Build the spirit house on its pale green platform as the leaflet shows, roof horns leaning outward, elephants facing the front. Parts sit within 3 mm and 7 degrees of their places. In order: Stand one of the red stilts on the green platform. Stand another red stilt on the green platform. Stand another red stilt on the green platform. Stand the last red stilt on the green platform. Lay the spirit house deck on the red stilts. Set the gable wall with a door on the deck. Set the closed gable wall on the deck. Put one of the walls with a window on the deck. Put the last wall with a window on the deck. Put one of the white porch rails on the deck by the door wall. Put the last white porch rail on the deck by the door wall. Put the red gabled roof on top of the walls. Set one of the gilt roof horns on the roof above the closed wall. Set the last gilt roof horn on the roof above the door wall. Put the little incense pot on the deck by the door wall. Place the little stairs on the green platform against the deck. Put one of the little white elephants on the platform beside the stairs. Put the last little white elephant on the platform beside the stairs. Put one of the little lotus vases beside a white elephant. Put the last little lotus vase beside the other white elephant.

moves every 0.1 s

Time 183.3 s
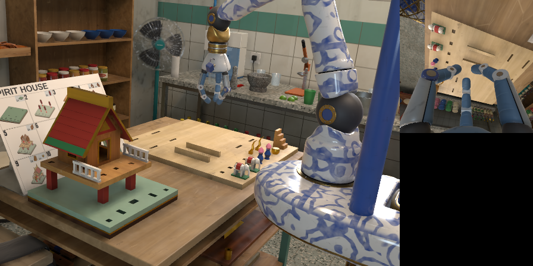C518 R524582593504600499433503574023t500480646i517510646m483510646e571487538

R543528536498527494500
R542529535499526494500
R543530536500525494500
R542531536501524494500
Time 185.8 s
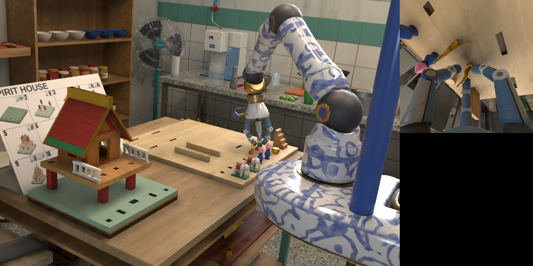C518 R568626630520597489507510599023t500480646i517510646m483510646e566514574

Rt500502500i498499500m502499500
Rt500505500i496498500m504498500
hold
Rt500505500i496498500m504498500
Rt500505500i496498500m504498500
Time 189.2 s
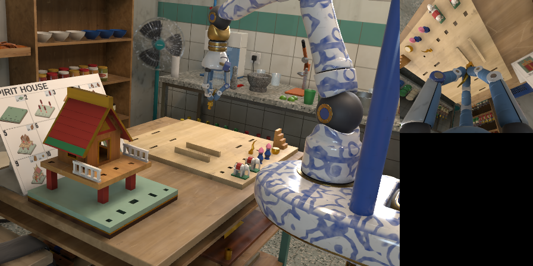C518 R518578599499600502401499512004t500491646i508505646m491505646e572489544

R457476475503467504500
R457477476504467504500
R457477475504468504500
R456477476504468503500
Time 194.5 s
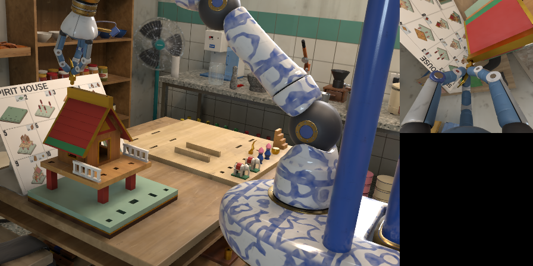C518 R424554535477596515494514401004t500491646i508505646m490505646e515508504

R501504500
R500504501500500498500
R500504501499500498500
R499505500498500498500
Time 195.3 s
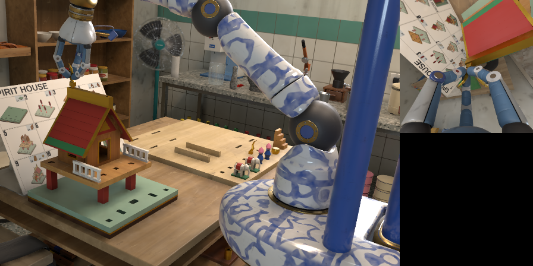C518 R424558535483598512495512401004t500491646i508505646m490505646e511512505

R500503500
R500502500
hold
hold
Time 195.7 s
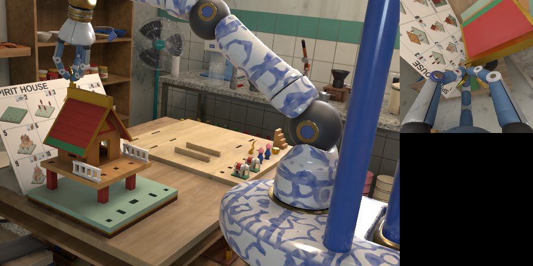C518 R423558535484598512495511401004t500491646i508505646m490505646e510514505

R500500500t500503498i496498498m504498498
R500499500t500501500i500500501m501500500
Rt500499500i501501500m499501500
Rt500498500i502501500m498501500
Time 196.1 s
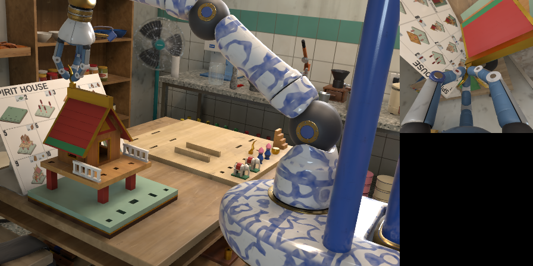C518 R423558535484598512495511401006t500490647i509506647m489506647e510514505

Rt500498499i502501499
Rt500497500i502501500m497501500
Rt500492500i507504500m494504500
Rm495503500
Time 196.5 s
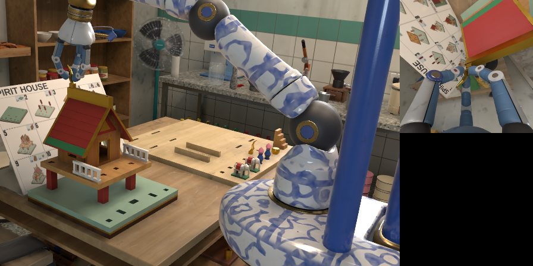C518 R423558535484598512495511401013t500486646i512507647m486507646e510514505

hold
R502499499
R509494494
R518488490500501500500i501500500
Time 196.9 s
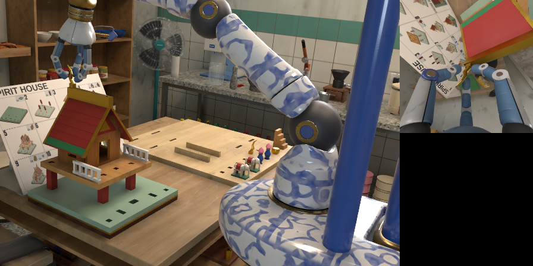C518 R424557534484598512495511401022t500481646i517510647m483510646e512511505

R525490491498506500500
R528497497497512500500
R537505506495519499500
R548510513494524499500
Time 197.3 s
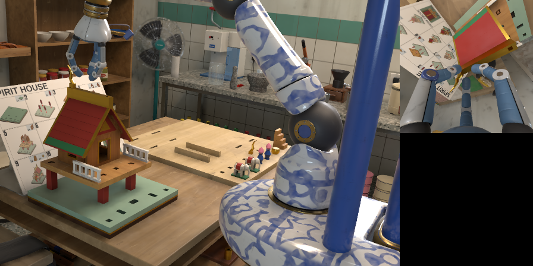C518 R437556533485598511479508403023t500481646i517510647m483510646e524500504

R554513520494528499500
R554515524494529499500
R553517528494530498500
R552517530494531498500
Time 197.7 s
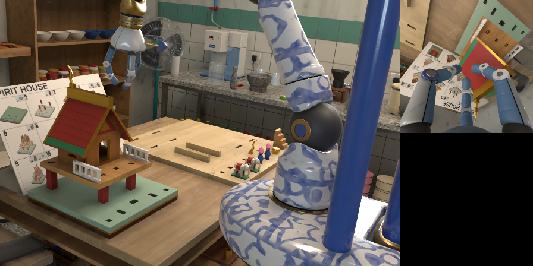C518 R456561541489599508446501416023t500481646i517510647m483510646e539491504

R551517532495532498500
R550518533495532497500
R548518534496532497500
R546519535496532497500
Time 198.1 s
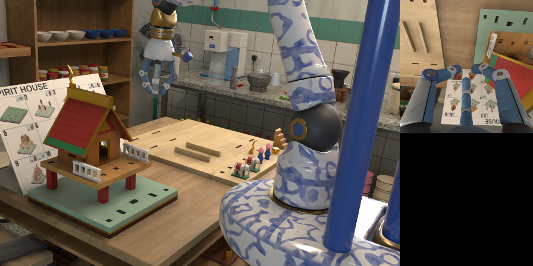C518 R480570556495600504411498454023t500481646i517510647m483510646e546489505

R546519535497533497500
R546519536497533496500
R544519536498532496500
R543520536498532496500
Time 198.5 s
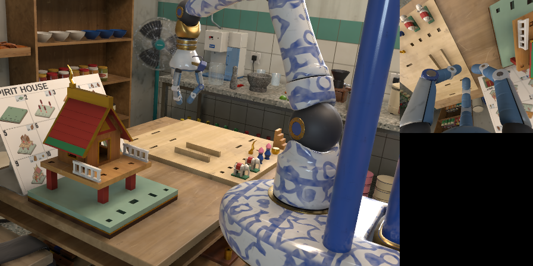C518 R499578571501600500400501500023t500481646i517510647m483510646e548491511

R544521537499533496500
R544521537499533495500
R544522537500533495500
R543523537500532495500
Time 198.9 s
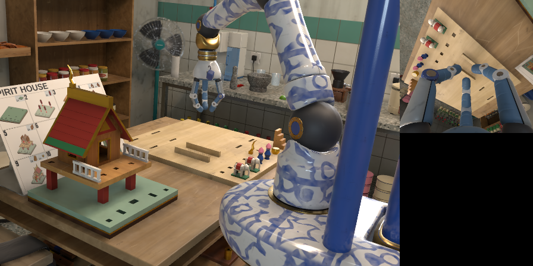C518 R517587587506600497412507546023t500481646i517510647m483510646e548497521

R543524537501532495500
R543524536501532494500
R544525536502532494500
R544527535502532494500
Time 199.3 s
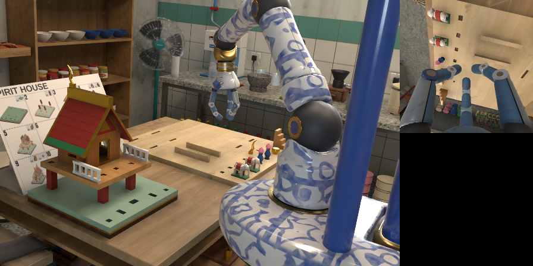C518 R535597602512599493443513581023t500481646i517510647m483510646e548508533

R544529533503531494500
R543530531503530494500
R541531526503529493500
R536530519503527494500
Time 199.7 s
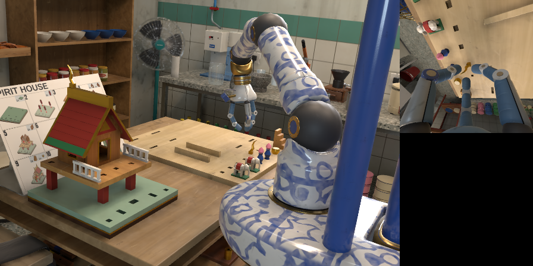C518 R554610615517598489485513598023t500481646i517510647m483510646e551523545

R525526511503520495500
R514520503502512497500
R505513500502505499500
R502507499
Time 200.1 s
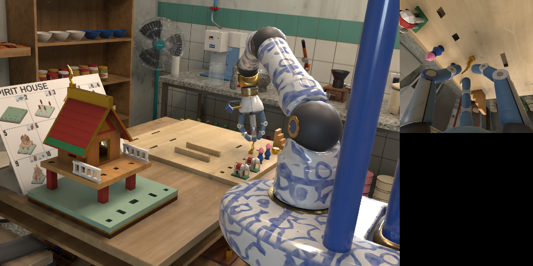C518 R561619618519597488506511599023t500481646i517510647m483510646e552530549

hold
R500501500
hold
hold
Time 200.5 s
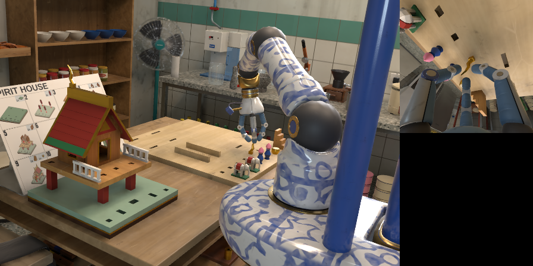C518 R561619618519598489506510599023t500481646i517510647m483510646e552530549

hold
R499506499500500499500
R499512499
R499517499499499499500
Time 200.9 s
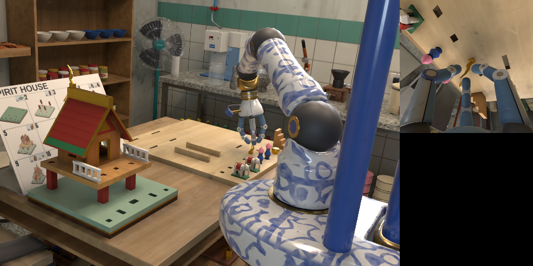C518 R561622618520597489506510599023t500481646i517510647m483510646e551531549

R500516500
R500511500500500500500
hold
hold
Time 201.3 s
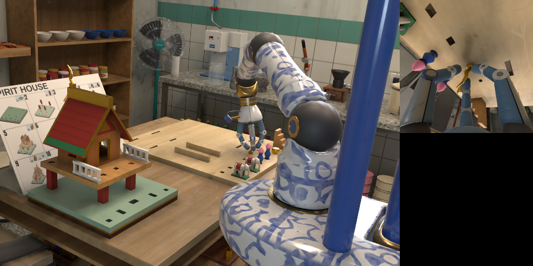C518 R561626618520597489506511599023t500481646i517510647m483510646e551534550

Rt500502500i498499500m502499500
Rt500504500i496498500m504498500
hold
Rt500504500i496497500m504498500
Rt500504500i496497500m504498500
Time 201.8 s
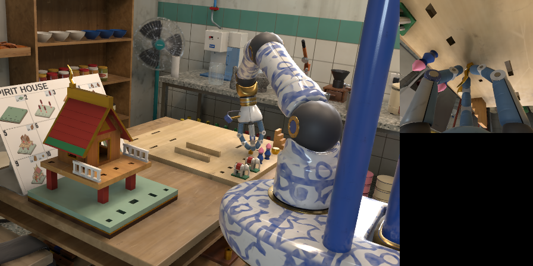C518 R561626618520597489506510599015t500485646i514508647m487508646e551534550

Rt500504500i496497500m504498500
Rt500504500i495498500m504498500
Rt500504500i495498500m504497500
Rt500504500i499500500m502499500
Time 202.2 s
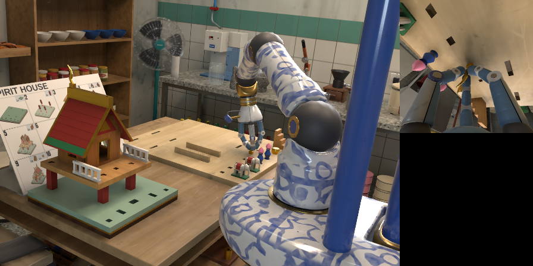C518 R561626618520597489506510599007t500489647i510506647m490506647e551533550

Rt500502498i496498497m504498497
Rt500505496i491495494m508495494
Rt500503498i493496496m506496496
Ri494497497m505497497
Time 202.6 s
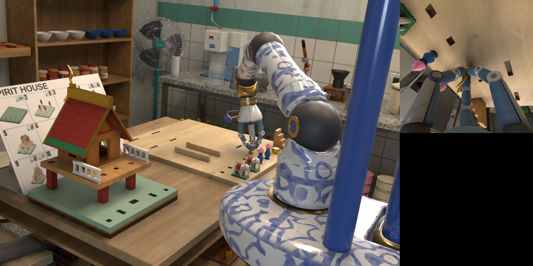C518 R561626618520597489506510599005t500489646i509505646m491505646e551533550

hold
Rt500504498
Ri495497498
hold
R500499500
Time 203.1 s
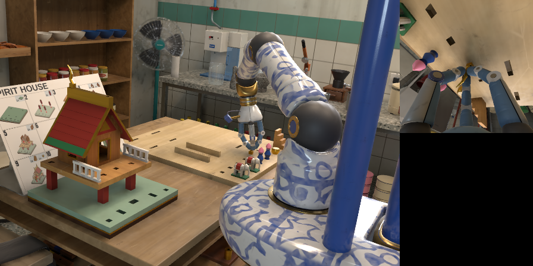C518 R561626618520597489506510599005t500489646i509505646m491505646e551533550

R500494500
R500488500i495497497m505497497
R499484499t500505498
R497483496i495496497
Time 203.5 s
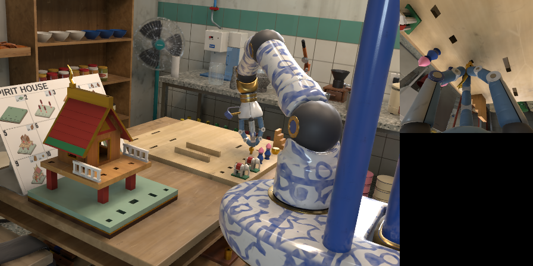C518 R561622618520597489506510599004t500489646i508505646m491505646e551531549

R487481488t500504498i496497498m504497498
R477479480
R467475471
R462473466i495497497m505496497
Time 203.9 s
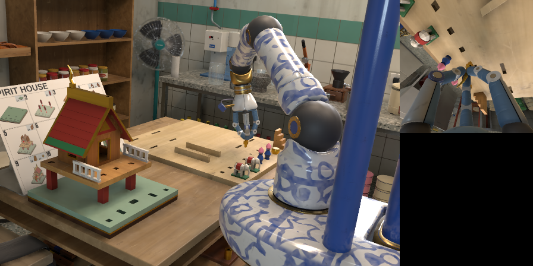C518 R552614610520597489506510599004t500489646i509505646m491505646e546521542

R460472464t500505497i494496496m506495496
R459472463t500506497m507495496
R459472464
R458471464
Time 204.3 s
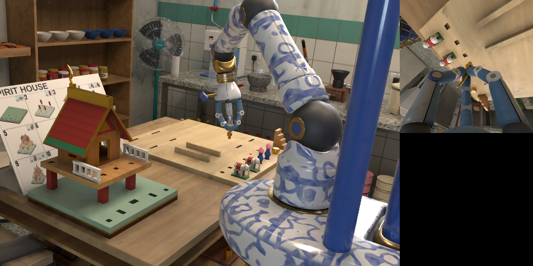C518 R535602595520597489506510599004t500489646i508504646m491505646e540508529

R458472464
R458472465
R459471465499500501500
R459471465
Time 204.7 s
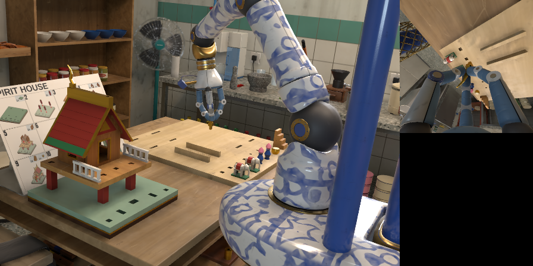C518 R520592582520597489506510599004t500489646i508504646m491505646e536500517

R459471464
R459472464
R459472464499500501500
R459473464
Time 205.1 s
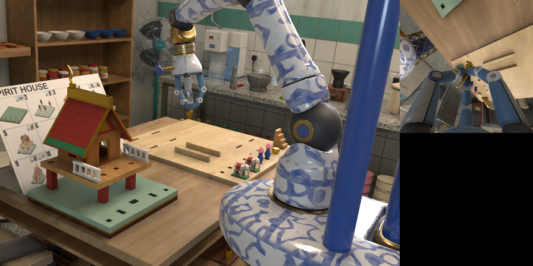C518 R501578564519598489506510599004t500489646i508504646m491505646e534495507

R459473463500500501500
R459474463
R460475462
R459476462499500501500
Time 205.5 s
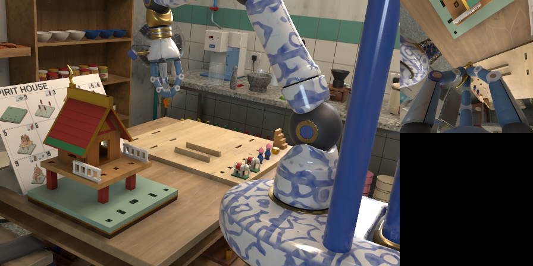C518 R484567549518598490505509599004t500489646i508504646m491505646e531493500

R459476462
R459476462
R459476462
R459477462m506495497
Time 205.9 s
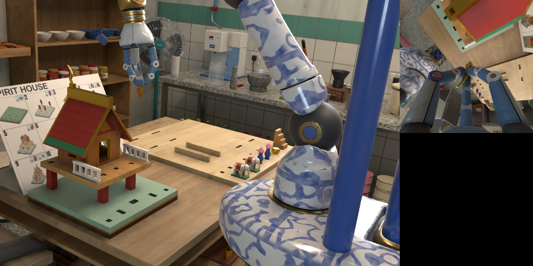C518 R467557532517598489505510599004t500489646i508504646m491505646e525496495

R462480464
R465484467
R474492476
R484501485
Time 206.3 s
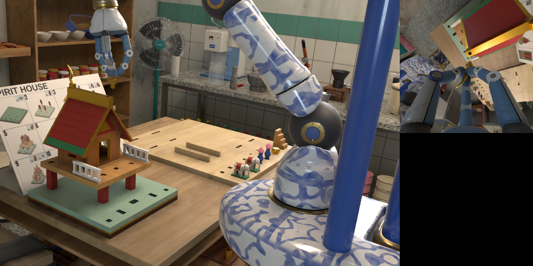C518 R453550518517598490505510599004t500489646i508504646m491505646e516502493

R493505494i496497498m505496497
R498505498t500505498i498498499m503496498
hold
hold
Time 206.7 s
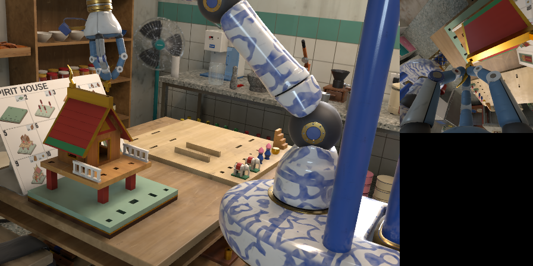C518 R451552517517598489505510599004t500489646i509504646m491505646e514503492

hold
hold
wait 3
R500501500500499501500
R501503500501499501500
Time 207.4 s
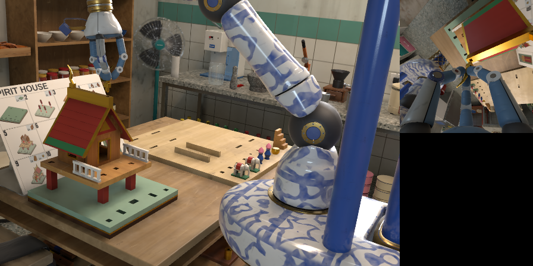C518 R451553517517598489505510599004t500489646i509504646m491505646e515503492

R501504500502499500500
R501504500502499500500
R500505500
R500505500500499500500
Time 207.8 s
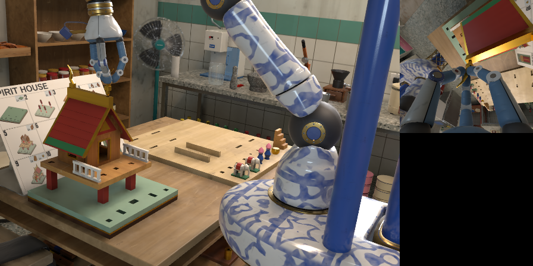C518 R451554517517598491504508600004t500489646i509504646m491505646e516502491

R500505500500499500500
R500505500
R501505500
R500505500
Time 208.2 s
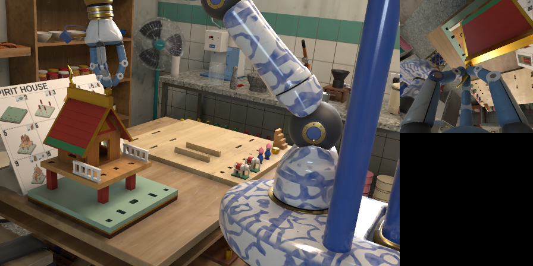C518 R452557517517598492503508600004t500489646i509504646m491505646e516501491

R500504500
R500505500
hold
hold
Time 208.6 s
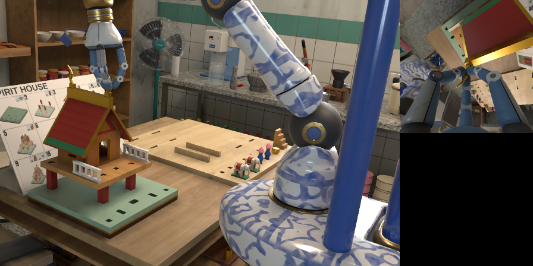C518 R451558517517598492503508600004t500489646i509504646m491505646e516501491

R500501500
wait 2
R500500500t500503498i499499499m502498498
Rt500499500i500499500m501500500
Ri501500500m499500500
R500499500t500498500i502501500m498501500
Rt500498500i502502500m498501500
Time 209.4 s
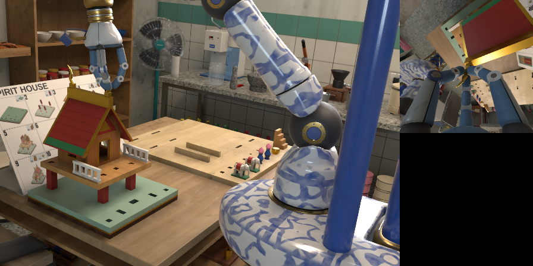C518 R451558517517598492503508600008t500487646i510505646m489506646e516501491

Rt500497500i503502500m497501500
Rt500494500i507504500m494504500
Ri506504500
Rt500496500
